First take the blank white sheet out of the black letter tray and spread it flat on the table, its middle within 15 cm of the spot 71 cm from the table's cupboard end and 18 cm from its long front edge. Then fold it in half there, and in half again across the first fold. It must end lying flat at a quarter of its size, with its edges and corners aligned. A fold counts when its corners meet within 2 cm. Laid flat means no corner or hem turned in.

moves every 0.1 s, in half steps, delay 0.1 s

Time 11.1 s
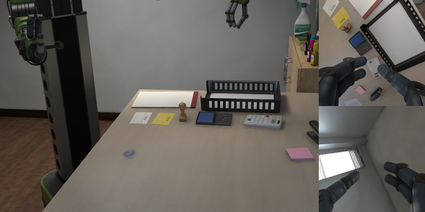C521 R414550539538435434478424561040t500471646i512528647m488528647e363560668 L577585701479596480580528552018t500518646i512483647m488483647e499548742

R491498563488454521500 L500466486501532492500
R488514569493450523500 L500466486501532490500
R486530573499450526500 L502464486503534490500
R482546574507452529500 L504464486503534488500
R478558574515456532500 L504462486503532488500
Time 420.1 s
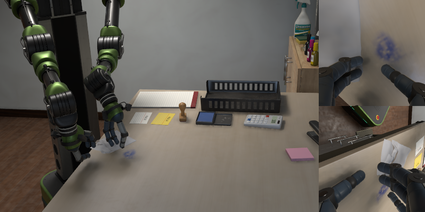C521 R428667581527573563523432569021t500480645i512518646m488518647e384584633 L454668595506600493567490426030t500524645i512477647m488477647e441603698

L521520529504490502500
L516524522
L509522511
L503520506500498500500
hold
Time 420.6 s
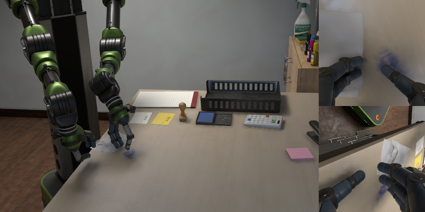C521 R428667581527573563523432569021t500480645i512518646m488518647e384584633 L457672599505600495571493430030t500524645i512477647m488477647e442606700

L500504504
hold
hold
Li500499500
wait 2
L502504502
L502510502
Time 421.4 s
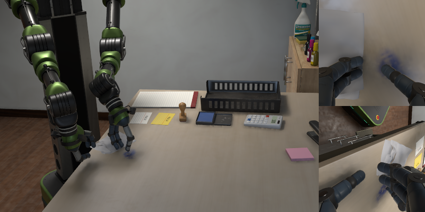C521 R428667581527573563523432569021t500480645i512518646m488518647e384584633 L457673599505600495571493430030t500524645i512478646m488477647e442606700

L502512502
L502512504i500498501
L502512504
L502514504
hold
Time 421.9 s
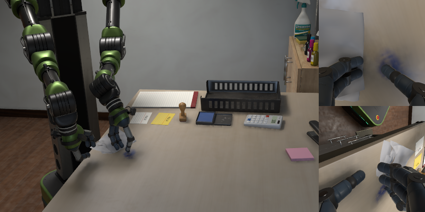C521 R428667582527573563523432569021t500480645i512518646m488518647e384584633 L457674599505600495571493430029t500524645i512478646m488478646e442605699

hold
L502496502
L502492504i500497502
L504480504m500498501
L505468511
L514462518
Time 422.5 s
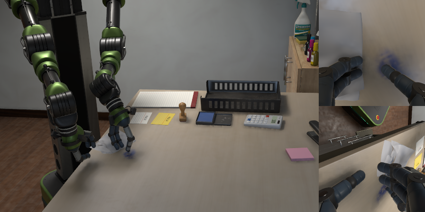C521 R428667581527573563523431569021t500480645i512518646m488518647e384584633 L457673599505600496571493430030t500524645i512476647m488477647e442606700

L523466527i500501499m500501500
L527476529m500501500
L523484527
L514490518i500501500
hold
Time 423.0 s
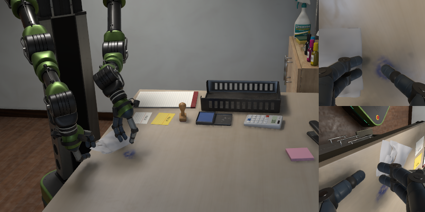C521 R429667582527573563523432569021t500480645i512518646m488518647e384584633 L461667603505600495571493430030t500524645i512477647m488477647e444611705

hold
hold
L509502511500498502500
L518506522502494502500
L526510533504490504500
L528514537504488504500
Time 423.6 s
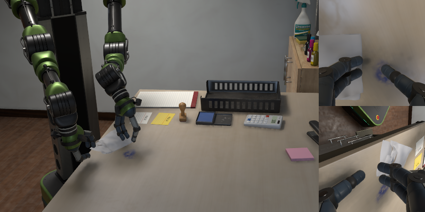C521 R428667581527573563523432569021t500480645i512518646m488518647e384584633 L463667605505600495572493431030t500524645i512477647m488477647e445613707

L523518531
L517524524502494502500
L510526515
L505522509
hold
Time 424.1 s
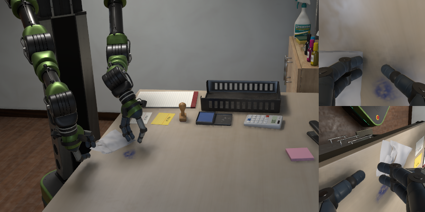C521 R428667582527573563523432569021t500480645i512518646m488518647e384584633 L468672611503600498576496435030t500524645i512477647m488477647e447616710

hold
L500500502
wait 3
Li500500499
hold
L500500502
Li500499500
Lm500499499
hold
Li500500501m500499500
hold
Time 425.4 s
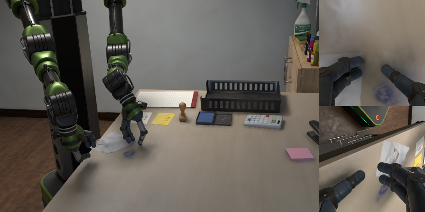C521 R428667582527573563523432569021t500480645i512518646m488518647e384584633 L468674611503600498576497435030t500524645i512477647m488477646e447615710

Li500500501
L502500502
L502506502
L502510502
L502512502
L502514502m500499501
L502514502
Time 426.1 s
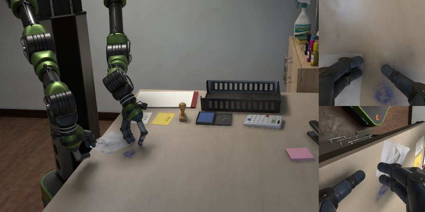C521 R428667582527573563523432569021t500480645i512518646m488518647e384584633 L468674611503600498576497435030t500524645i512477647m488477646e447615710

L502516502
hold
hold
L502504502
L502506504
L510506503
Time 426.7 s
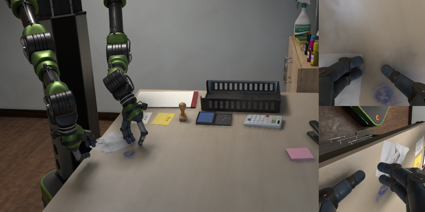C521 R428667582527573563523432569021t500480645i512518646m488518647e384584633 L468674610502600498576497435030t500524645i512477647m488477646e447615709

L518508504m500500501
L528508505
L534508504
L540508502
L542508503
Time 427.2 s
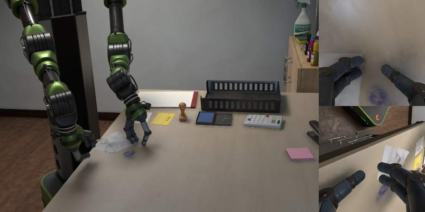C521 R428667582527573563523432569021t500480645i512518646m488518647e384584633 L472674610502600498576497435030t500524645i512477647m488476647e449614709

L540508504m500501501
L536508504
L532508504
L526506503
L518498504
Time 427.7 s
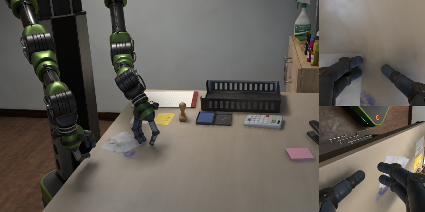C521 R428667582527573563523432569021t500480645i512518646m488518647e384584633 L479674610502600498576497435030t500524645i512477647m488477647e452613708

L511486505i500499500
L506470505m500500499
L498456500m500500499
L485456486498500498500
L471464473i500501500
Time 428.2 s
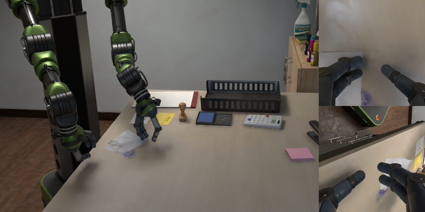C521 R429667581527573563523432569021t500480645i512518646m488518647e384584633 L481669610503600498576497435030t500524645i512476647m488478647e452614709

L462478464496500498500
L460488461
L464494466496500498500
L471496471
L482496484498500498500
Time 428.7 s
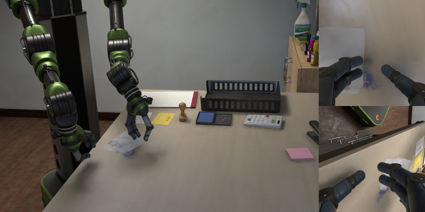C521 R428667581527573563523432569021t500480645i512518646m488518647e384584633 L473665602504600496576494436030t500524645i512477647m488477647e450608703

L493496493
hold
hold
hold
R505488511496500502500 L492498497498502500500
R510476519492500503500 L487498490498506498500
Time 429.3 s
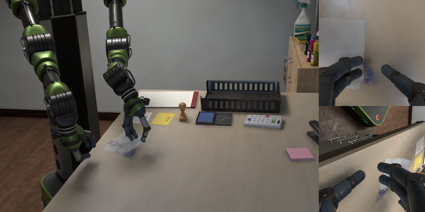C521 R429667581527573563523432569021t500480645i512518646m488518647e384584633 L472665600505600495576493436030t500524645i512477647m488477647e448606700

R513470528489500505500 L481498486498508498500
R517462532487500505500 L478498481498510498500
R521458532485500506500 L474498479496512498500
R524454535483500508500 L471498475496514498500
R528452535481500508500 L471498475496514498500
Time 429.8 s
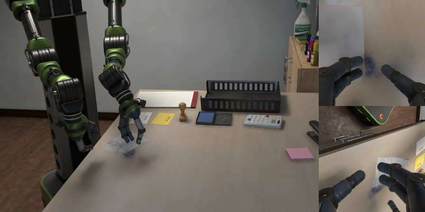C521 R432660586524579556525439575021t500480645i512518646m488518647e383601645 L467666595506600494571491431030t500524645i512477647m488477647e447603698

R526452535481500508500 L469496472496514498500
R524456533483500508500 L471498475496514498500
R517468526489500505500 L478496481496510498500
R510482515494500503500 L489498491498506498500
hold
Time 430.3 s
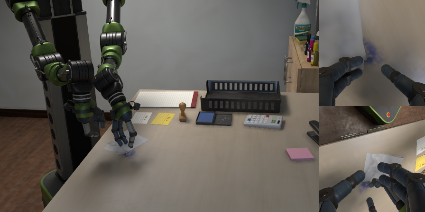C521 R436652592520587545528451582021t500480645i512518646m488518647e385609654 L461665590508599491564488424030t500524645i512477647m488477647e444599694

R502496504500500500500 L500498502
R500498502
hold
hold
hold
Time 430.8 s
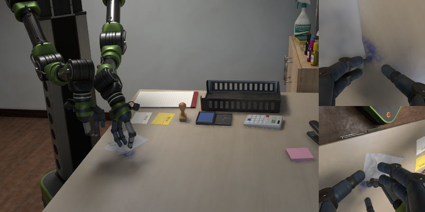C521 R437651592520587545528451582021t500480645i512518646m488518647e385609654 L461665589508599491564488424030t500524645i512477647m488477647e444598694

R502500502
R502500500 L501496506
hold
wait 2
L502510504
L502522504
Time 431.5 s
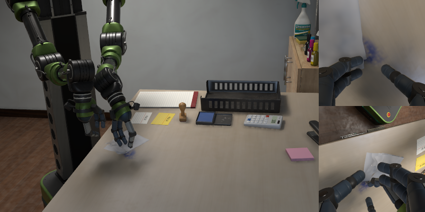C521 R437652592520587545528451582021t500480645i512518646m488518647e385609654 L461665589508599491564488424030t500524645i512477647m488477647e444599694

L502530504
L502530502
L502528504
L500522504
hold
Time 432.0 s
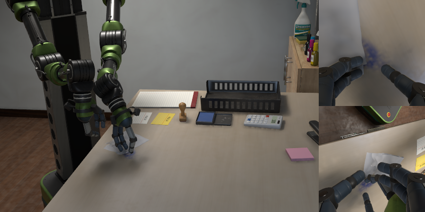C521 R437652592520587545528451582021t500480645i512518646m488518647e385609654 L462671589508599491564488424030t500524645i512477647m488477647e444596692

hold
L499500506
Li500499500
hold
hold
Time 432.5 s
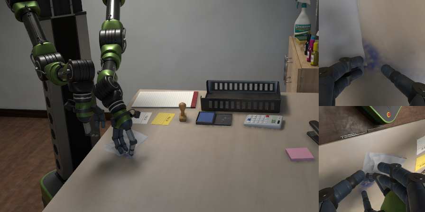C521 R437652592520587545528451582021t500480645i512518646m488518647e385609654 L461673589508599491564488424029t500524645i512478646m488477647e444595691

hold
L502500504i500498500
L502506504
L502512504
L502514504
L504518504i500497501
L503520506m500499501
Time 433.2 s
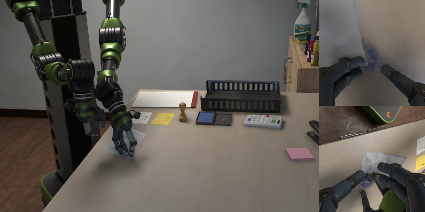C521 R437651592520587545528451582021t500480645i512518646m488518647e385609654 L461674589508599491564488424029t500524645i512478646m488478646e444591689

L503520508i500496502
L503520510m500498502
Li500495503
Lm500498503
Li500494503m500497503
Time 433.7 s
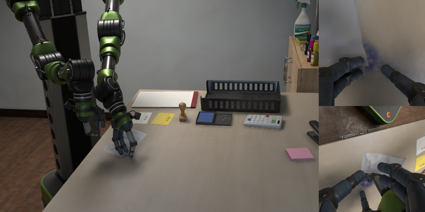C521 R437651592520587545528451582021t500480645i512518646m488518647e386608654 L461674589507599491564488424028t500524645i512479645m488478645e445583685

Li500494503
Li500494503m500497503
hold
L502500502500500500500i500493504
L502504504m500497503e500530516
L501504508498500498500e498560532
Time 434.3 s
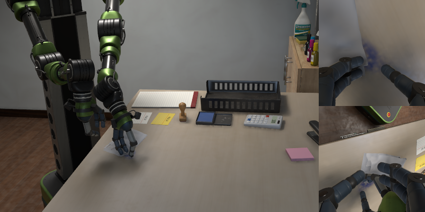C521 R437652592520587545528451582021t500480645i512518646m488518647e386608653 L462673588507599492564489424030t500524645i512478647m488477647e445583685

L500496514m500498501
L500482516i500495501
L502468516
L504458515i500497500m500501499
L506460517i500503498m500502498
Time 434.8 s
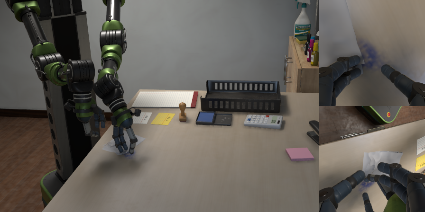C521 R437652592520587545528451582021t500480645i512518646m488518647e385609654 L462670589508599491564488424033t500524645i512472649m488475649e444596692

L508468517i500505498
L505480513
hold
hold
hold
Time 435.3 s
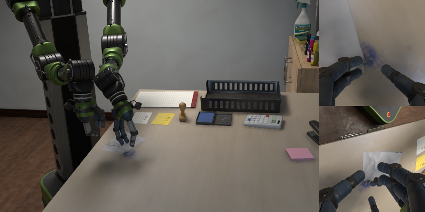C521 R437652592520587545528451582021t500480645i512518646m488518647e385609654 L463665591508599491564488424030t500524645i512476647m488477647e445602696

L498484514498498502500
L493472527495496506500
L484468555492494513500
L475472578492492519500
L465480595489490525500
L453486597489490527500
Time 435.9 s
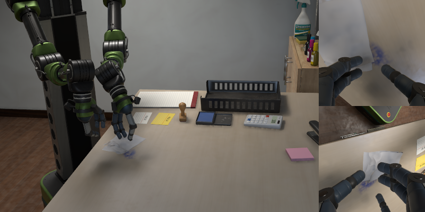C521 R437652592520587545528451582021t500480645i512518646m488518647e385609654 L460661598502599487567489426030t500524645i512477647m488477647e445611706

L436494587489490527500
L419502573489490525500
L405510556489492523500
L399516543490492521500
L400518533490492519500
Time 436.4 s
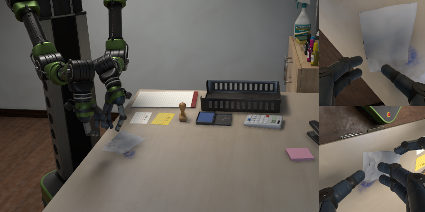C521 R437652592520587545528451582021t500480645i512518646m488518647e385609654 L446660615486596477573495432030t500524645i512477647m488477647e442625725

L404518529490492517500
L419514525490494515500
L435510521493496511500
L460506514495498508500
hold
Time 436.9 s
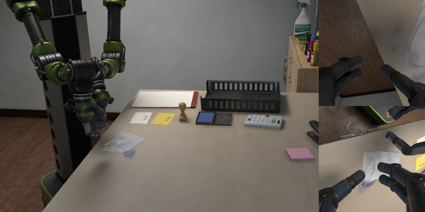C521 R437652592520587545528451582021t500480645i512518646m488518647e386609654 L426664621476592469577499436030t500524645i512477647m488477647e438629733

hold
L500500502
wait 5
L500500500
hold
hold
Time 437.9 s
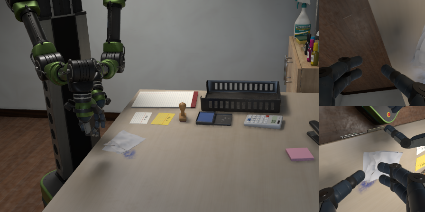C521 R437652592520587545528451582021t500480645i512518646m488518647e386609654 L424664621474591469577500437030t500524645i512477647m488477647e437629734

hold
R484492496t500496500i500505500m500505500 L496484514t500504500i500496500m500496500
R465486490t500487500i500514500m500513500 L495472528t500513500i500488500m500487500
R447482484t500486500i500514500m500514500 L492458539t500512500m500488500
R440480481 L489454545
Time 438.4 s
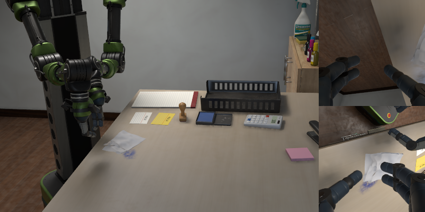C521 R434651590520587545528451582036t500473645i512526647m488526647e385609653 L423662623474591468577500437045t500532646i512470647m488470647e437630735

R436478479i500505500 L489450545
R436478477 L489450547
R442478479 L489454543
R449482484 L492460537
R467486490 L495474526
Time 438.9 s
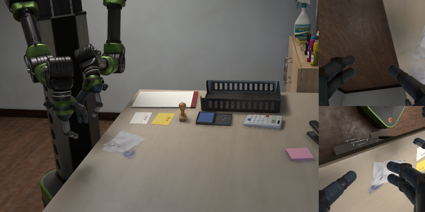C521 R420646585520587545528451582050t500466645i512533646m488533647e379610651 L421651632475591468577499437055t500537645i512465647m488465647e437632740

hold
hold
hold
hold
hold
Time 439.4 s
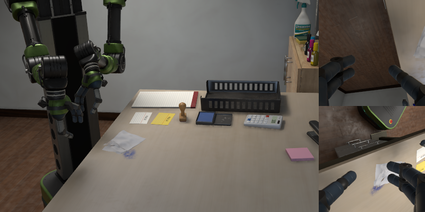C521 R417645584520587545528451582050t500466645i512533646m488533647e377610650 L420649635475591468577500437055t500537645i512465647m488465647e437632741

hold
hold
hold
hold
hold
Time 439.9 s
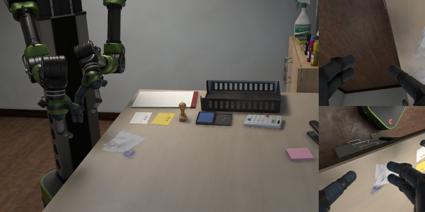C521 R417645584520587545528451582050t500466645i512533646m488533647e377610650 L420649635474591468577500437055t500537645i512465647m488465647e437632741

done
